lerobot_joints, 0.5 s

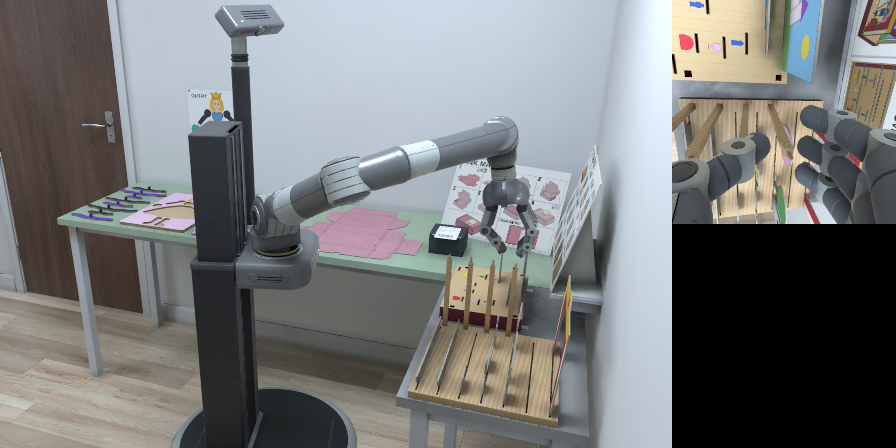R joints 58 62 95 82 -105 109 5, 687 -130 258, 19 -4 -98, 96 -22 19, 24, tips 0 -25 175, 30 23 178, 0 23 178, -30 23 178. Torso joints 645. Base. Camera 380 -1638 858, -9 93 -35, 100 9 0
{"j1.pos": 57.6, "j2.pos": 62.4, "j3.pos": 95.5, "j4.pos": 81.8, "j5.pos": -105.2, "j6.pos": 109.3, "j7.pos": 5.0, "grip.pos": 16, "thumb_x.pos": 0.0, "thumb_y.pos": -24.9, "thumb_z.pos": 175.5, "index_x.pos": 30.3, "index_y.pos": 22.9, "index_z.pos": 177.7, "middle_x.pos": 0.0, "middle_y.pos": 22.7, "middle_z.pos": 178.3, "ring_x.pos": -30.3, "ring_y.pos": 22.6, "ring_z.pos": 178.0, "t1.pos": 645.0, "forward.pos": 0.0, "left.pos": 0.0, "turn_left.pos": 0.0}

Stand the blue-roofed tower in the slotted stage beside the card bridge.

{"j1.pos": 63.7, "j2.pos": 63.4, "j3.pos": 91.6, "j4.pos": 74.3, "j5.pos": -104.1, "j6.pos": 110.3, "j7.pos": -9.7, "grip.pos": 16, "thumb_x.pos": 0.0, "thumb_y.pos": -25.0, "thumb_z.pos": 175.4, "index_x.pos": 30.3, "index_y.pos": 23.0, "index_z.pos": 177.7, "middle_x.pos": 0.0, "middle_y.pos": 22.8, "middle_z.pos": 178.2, "ring_x.pos": -30.3, "ring_y.pos": 22.7, "ring_z.pos": 178.0, "t1.pos": 646.1, "forward.pos": 0.0, "left.pos": 0.0, "turn_left.pos": 0.0}
